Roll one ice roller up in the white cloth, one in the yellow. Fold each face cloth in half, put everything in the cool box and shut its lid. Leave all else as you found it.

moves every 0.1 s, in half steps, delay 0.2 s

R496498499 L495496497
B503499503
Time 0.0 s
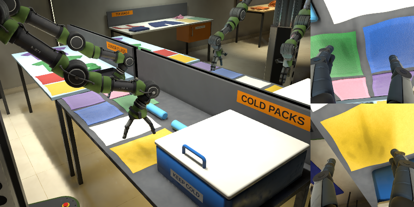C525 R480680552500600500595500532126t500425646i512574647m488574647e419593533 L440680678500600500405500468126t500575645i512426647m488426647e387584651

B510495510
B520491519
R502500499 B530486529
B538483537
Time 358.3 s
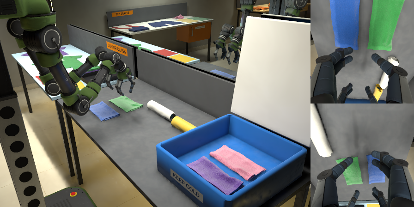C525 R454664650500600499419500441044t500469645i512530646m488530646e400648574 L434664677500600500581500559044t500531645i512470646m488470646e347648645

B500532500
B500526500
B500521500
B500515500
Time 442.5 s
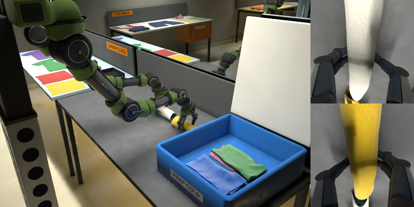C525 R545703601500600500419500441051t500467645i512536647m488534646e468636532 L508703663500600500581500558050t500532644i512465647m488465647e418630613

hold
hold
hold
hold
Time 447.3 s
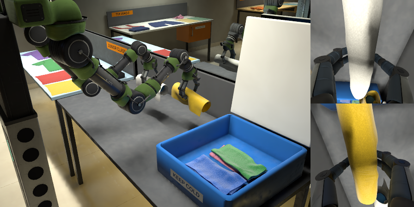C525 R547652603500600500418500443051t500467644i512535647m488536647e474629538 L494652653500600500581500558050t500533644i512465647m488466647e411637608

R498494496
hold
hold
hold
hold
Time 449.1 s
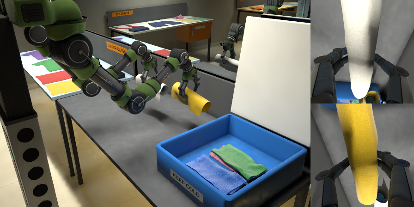C525 R547651603500600500418500443051t500467644i512535647m488536647e474629538 L494652653500600500581500558050t500533644i512465647m488466647e411637608

B500497500
B501496500
B501495500
B500494500
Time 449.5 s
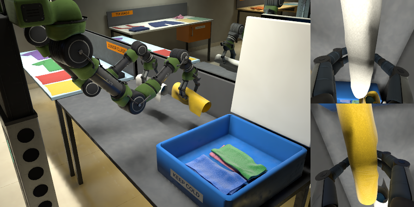C525 R547651602500600500418500443051t500467644i512535647m488536647e475629537 L494652652501600500581500558050t500533644i512465647m488466647e411637607

B500494500
B501494500
B501493500
B500492500
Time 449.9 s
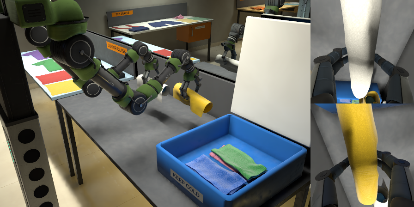C525 R549652601500600500418500443051t500467644i512535647m488536647e476629535 L496652651500600500581500558050t500533644i512465647m488466647e413637605

B500492500
L498494496 B501491500
B501491500
B501490500
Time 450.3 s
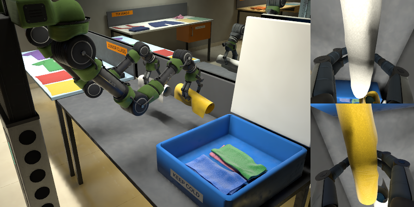C525 R551652598500600500418500443051t500467644i512535647m488536647e478629533 L498652648500600500581500558050t500533644i512465647m488466647e415637603

B501490500
B501489500
B501489500
B501489500
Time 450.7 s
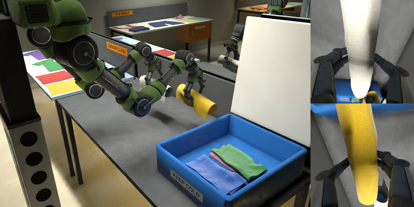C525 R553651595500600500418500443051t500467644i512535647m488536647e481629530 L501652645501600500581500558050t500533644i512465647m488466647e417637600

B501489500
B501489499
B501489499
B501489500
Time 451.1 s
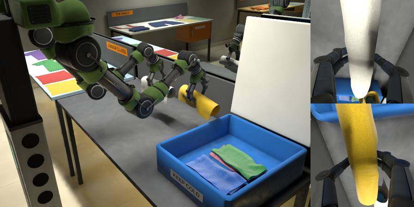C525 R556651592500600500418500443051t500467644i512535647m488536647e484629527 L504652642500600500581500558050t500533644i512465647m488466647e420637597

B501488500
B501488500
B501488500
B501489500
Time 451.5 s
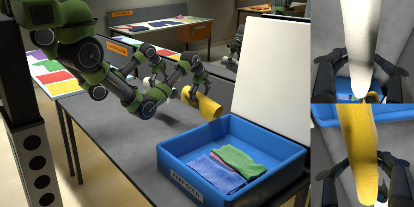C525 R560651588500600500418500443051t500467644i512535647m488536647e487629523 L507652638500600500581500558050t500533644i512465647m488466647e424637593

B501489500
B501489500
B501489500
B501490500
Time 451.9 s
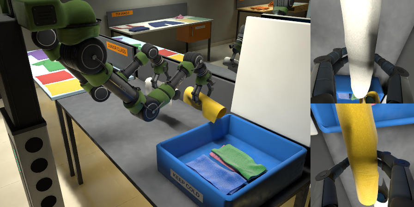C525 R563652584500600500418500443051t500467644i512535647m488536647e490629519 L510652634500600500581500558050t500533644i512465647m488466647e427637590

B501491500
B501491500
B500491500
B500491500
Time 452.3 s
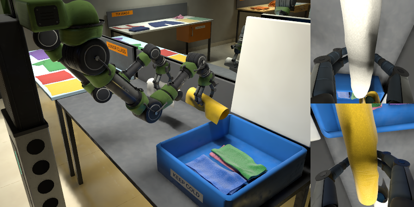C525 R566652581500600500418500443051t500467644i512535647m488536647e493629516 L513652631500600500581500558050t500533644i512465647m488466647e430637587

B501492500
B501493500
B501493500
B500494500
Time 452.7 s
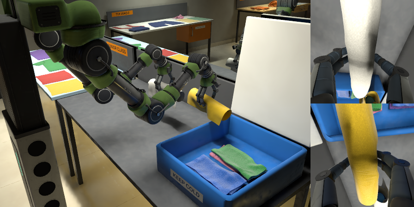C525 R568651578500600500418500443051t500467644i512535647m488536647e495629513 L515652628501600500581500558050t500533644i512465647m488466647e432637584

B500495500
B500495500
B501496500
B501497500
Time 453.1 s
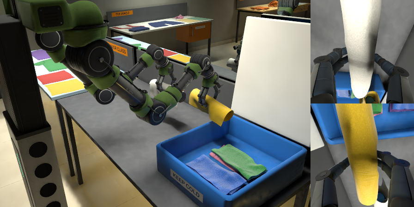C525 R570652577500600500418500443051t500467644i512534647m488536647e497629512 L517652627500600500581500558050t500533644i512465647m488466647e433637582

B500498500
B500498500
hold
hold
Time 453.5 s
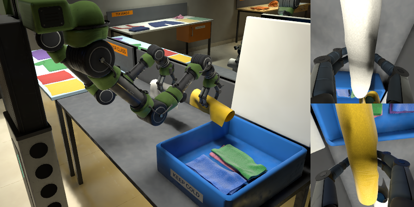C525 R571652576500600500418500443051t500467644i512534647m488536647e498629511 L518652626500600500581500558050t500533644i512465647m488466647e435637581

B500499500
B500498500
B500497500
B500496500
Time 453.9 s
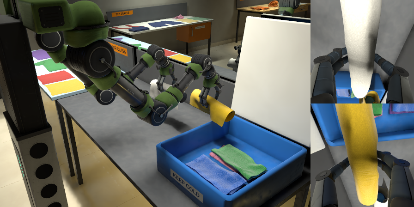C525 R571651575500600500418500443051t500467644i512534647m488536647e498629510 L518652625501600500581500558050t500533644i512465647m488466647e435637581

B500495500
B501494500
B501493500
B501492500
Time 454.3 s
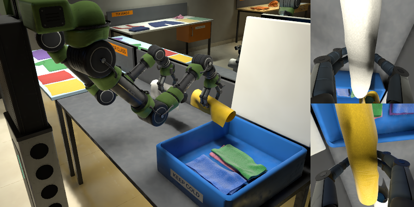C525 R572652574500600500418500443051t500467644i512534647m488536647e499629509 L519652624500600500581500558050t500533644i512465647m488466647e436637579

B500492500
B501491499
B501490499
B501490500
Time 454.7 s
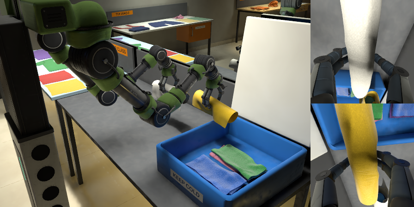C525 R574652572500600500418500443051t500467644i512534647m488536647e501629507 L521652622500600500581500558050t500533644i512465647m488466647e438637577

B501490500
B501489500
B501488500
B501489500
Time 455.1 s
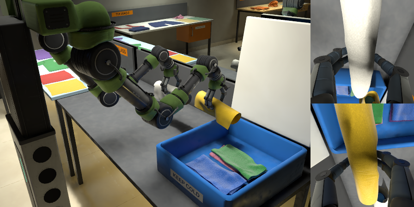C525 R577652569500600500418500443051t500467644i512534647m488536647e504629504 L524652619500600500581500558050t500533644i512465647m488466647e441637574

B501489500
B501489500
B501489500
B501489500
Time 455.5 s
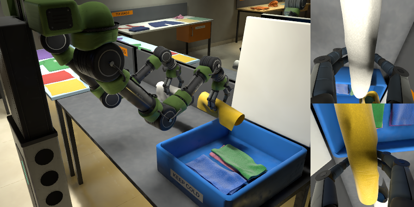C525 R580651565500600500418500443051t500467644i512534647m488536647e507629500 L527652615500600500581500558050t500533644i512465647m488466647e444637570

B501489500
B501490500
B500491500
B500492500
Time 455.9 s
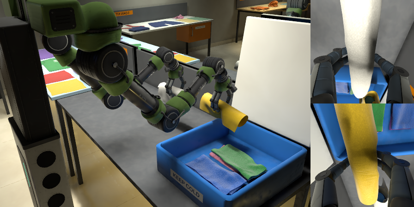C525 R583652562500600500418500443051t500467644i512534647m488536647e510629497 L530652612500600500581500558050t500533644i512465647m488466647e447637567

B501492500
B501493500
B500494500
B500495500
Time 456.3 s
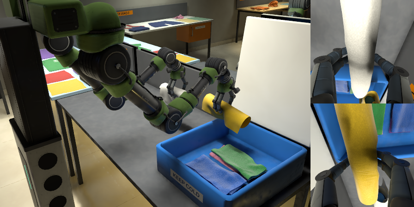C525 R585651559500600500418500443051t500467644i512534647m488536647e512629494 L532652609501600500581500558050t500533644i512465647m488466647e449637564

B501495500
hold
B500498500
hold
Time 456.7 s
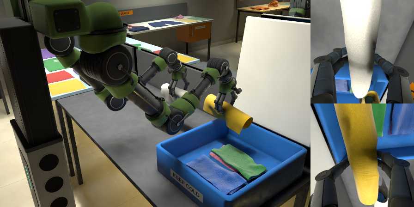C525 R586651557500600500418500443051t500467644i512534647m488536647e514629492 L534652607500600500581500558050t500533644i512465647m488466647e450637562

hold
B500499500
B500498500
B500496500
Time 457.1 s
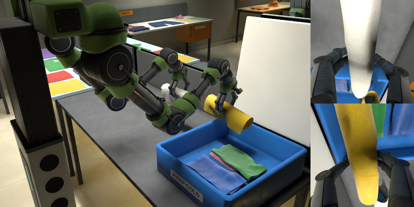C525 R587651557500600500418500443051t500467644i512534647m488536647e514629492 L534652607500600500581500558050t500533644i512465647m488466647e451637562

B501495500
B501495500
B501494499
B500493499
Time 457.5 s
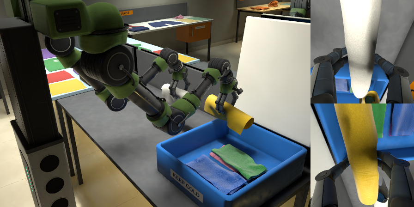C525 R587651556500600500418500443051t500467644i512534647m488536647e515629491 L535652606501600500581500558050t500533644i512465647m488466647e452637561

B500492500
B501492501
B501491500
B501490500
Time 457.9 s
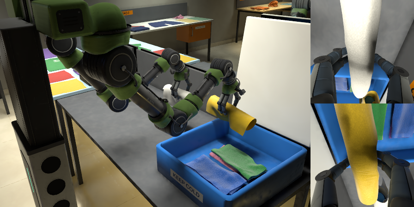C525 R589652553500600500418500443051t500467644i512534647m488536647e516629488 L537652604500600500581500558050t500533644i512465647m488466647e453637559

B501489500
B501489500
B501489499
B501489500
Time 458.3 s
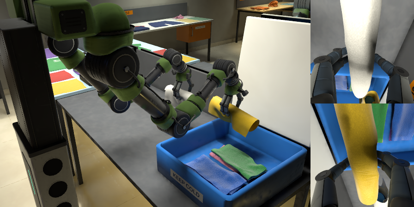C525 R592652551500600500418500443051t500467644i512534647m488536647e519629486 L539652601500600500581500558050t500533644i512465647m488466647e456637556

B501489500
B501489500
B501489500
B501489500
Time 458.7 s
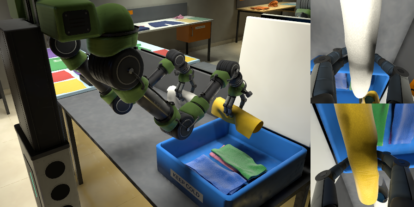C525 R595651547500600500418500443051t500467644i512534647m488536647e522629482 L543652597500600500581500558050t500533644i512465647m488466647e459637552

B501489500
B501490500
B500490500
B500491500
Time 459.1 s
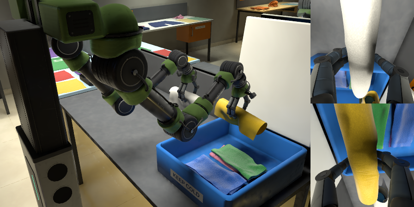C525 R598652543500600500418500443051t500467644i512534647m488536647e525629479 L546652594500600500582500558050t500533644i512465647m488466647e462637549

B501492500
B501493500
B501493500
B500494500
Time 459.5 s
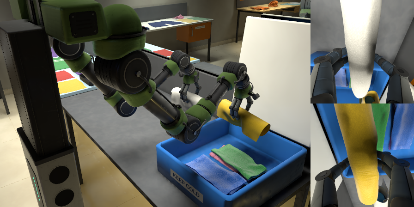C525 R601651540500600500418500443051t500467644i512534647m488536647e528629476 L548652591500600500581500558050t500533644i512465647m488466647e465637546

B500495500
B500496499
hold
B500498500
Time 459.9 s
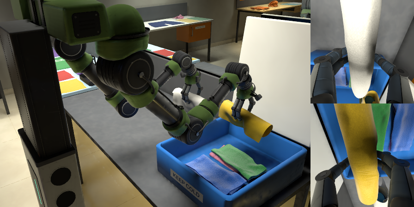C525 R602652539500600500418500443051t500467644i512534647m488536647e529629474 L550652589500600500581500558050t500533644i512465647m488466647e466637544

hold
hold
B501499500
B501497500
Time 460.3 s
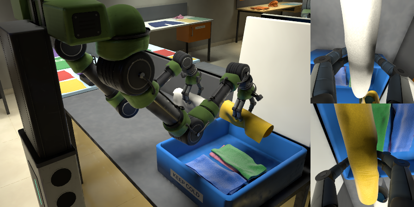C525 R603652538500600500418500443051t500467644i512534647m488536647e530629473 L550652588500600500582500558050t500533644i512465647m488466647e467637543

B500496500
B500495500
B501494500
B501493500
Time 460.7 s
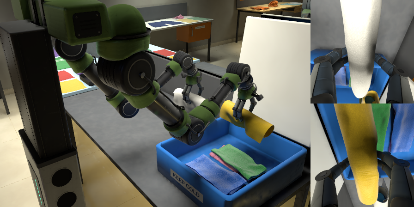C525 R603652537500600500418500443051t500467644i512534647m488536647e530629472 L551652588500600500582500558050t500533644i512465647m488466647e468637543

B500492500
B500491500
B501491500
B501490500
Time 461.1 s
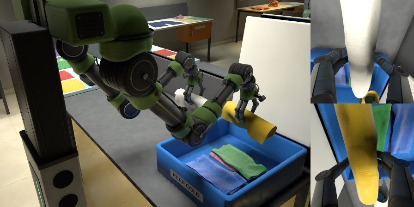C525 R605652535500600500418500443051t500467644i512534647m488536647e532629470 L553652585500600500582500558050t500533644i512465647m488466647e469637541

B501490500
B501489500
B501489499
B501489500
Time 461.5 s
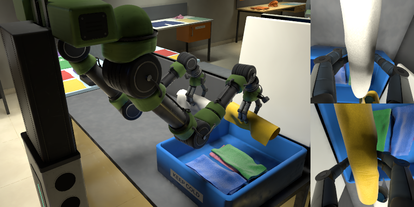C525 R608652532500600500418500443051t500467644i512534647m488536647e535629467 L555652582500600500582500558050t500533644i512465647m488466647e472637538

B501489500
B501489500
B501489500
B501489500
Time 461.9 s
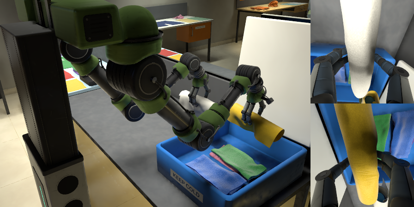C525 R611651528500600500418500443051t500467644i512534647m488536647e538629464 L558652579500600500582500558050t500533644i512465647m488466647e475637534

B501489500
B501490500
B501491500
B500492500
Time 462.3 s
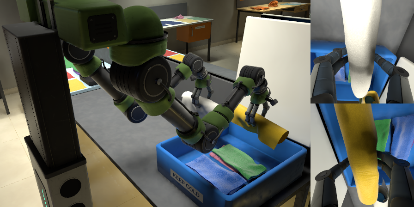C525 R614652525500600500418500443051t500467644i512534647m488536647e541629460 L561652575500600500582500558050t500533644i512465647m488466647e478637531

B500493500
B501493500
B501494499
B500495500
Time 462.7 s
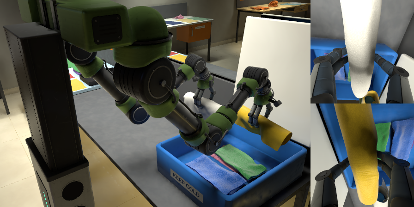C525 R616652522500600500418500443051t500467644i512534647m488536647e543629458 L564652572500600500582500558050t500533644i512465647m488466647e480637528

B500497500
B500498500
hold
hold
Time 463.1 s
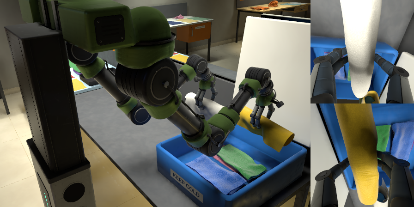C525 R618652521500600500418500443051t500467644i512534647m488536647e544629456 L565652571500600500582500558050t500533644i512465647m488466647e482637526

hold
hold
hold
hold
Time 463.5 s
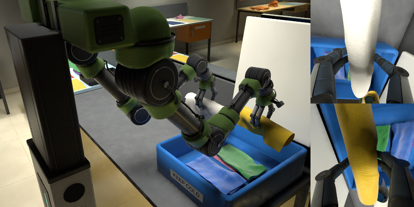C525 R618652520500600500418500443051t500467644i512534647m488536647e545629456 L565652571500600500582500558050t500533644i512465647m488466647e482637526

hold
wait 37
R496502500 L493496496
R493508503498500499500 L490494494
R492516505498498499500 L486494492
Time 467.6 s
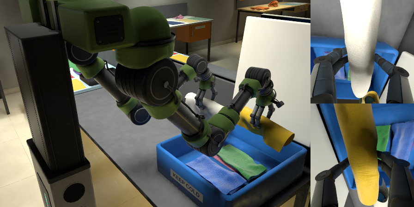C525 R618651520500600500418500443051t500467644i512534647m488536647e545629456 L565652571500600500582500558050t500533644i512465647m488466647e482637526

R491518506 L486494489
R491522506498498496500 L484496488
R491524506 L482496487
R489528507497498498500 L481496486
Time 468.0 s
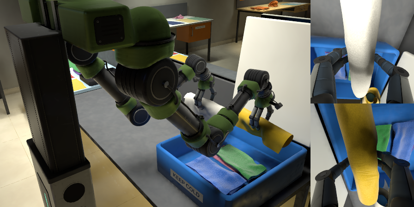C525 R617654521500600499418500443051t500467644i512534647m488536647e544630456 L564651570501600500582500558050t500533644i512465647m488466647e481637526

R488528509497498498500 L479494485
R487530511 L479496485
R488532512498498496500 L477494484500498500500
R488532512498498496500 L477496484
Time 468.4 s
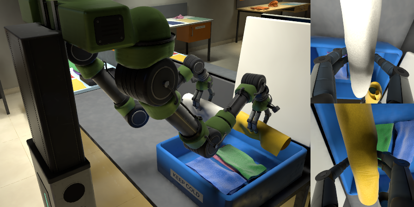C525 R616659523501600498419500442051t500467644i512534647m488536647e542631456 L561651568501600500582500558050t500533644i512465647m488466647e479639525

R489534510 L477494484
R487534511497500498500 L479496485
R486536512497500498500 L479496485
R484538514495500497500 L481494486
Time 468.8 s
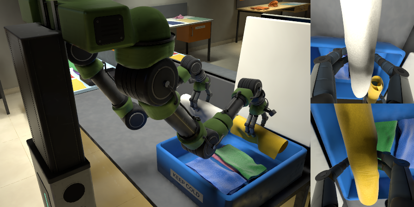C525 R614665525503600496419500441051t500467644i512534647m488536647e540632456 L558651565501600500581500558050t500533644i512465647m488466647e476640523

R483540516496500495500 L481494486
R483540516496500495500 L481494486
R483540516 L482496487499500502500
R483538513498500496500 L484496488
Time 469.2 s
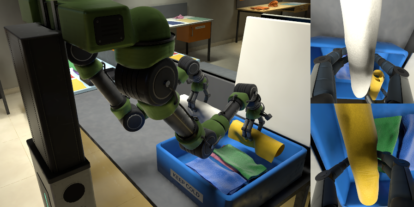C525 R612672527504600494419500441051t500467644i512534647m488536647e539632457 L555651563501600500581499558050t500533644i512465647m488466647e474642522

R485536510497500498500 L487496490
R487532506 L491496492
R489528503
R487524499
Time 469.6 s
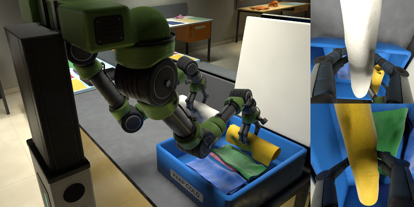C525 R610679530506600492419500441051t500467644i512534647m488536647e537633458 L553651562500600500581500558050t500533644i512465647m488466647e473643521

R484522492
R479520488
R478518486
R479518485
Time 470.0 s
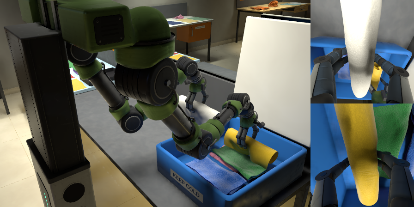C525 R608684530506599491419500441051t500467644i512534647m488536647e535634457 L552651562500600500581500558050t500533644i512465647m488466647e472643521

R481516486
R481514486
R481514486
R482512487
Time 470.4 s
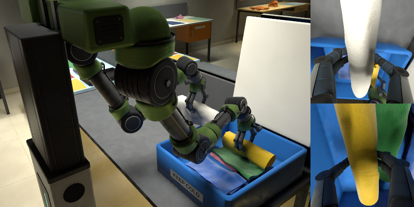C525 R605687528506599492419500441051t500467644i512534647m488536647e533636455 L552651561500600500581500558050t500533644i512465647m488466647e472643521

R484510488
R484510488
R485508491
R486506492
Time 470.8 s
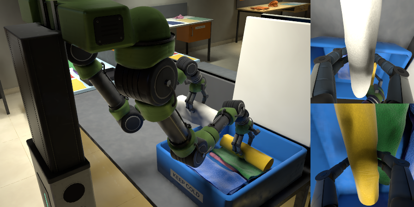C525 R603690526506599492419500441051t500467644i512534647m488536647e531638453 L552651562500600500581500559050t500533644i512465647m488466647e472643521

R488504493
hold
hold
hold
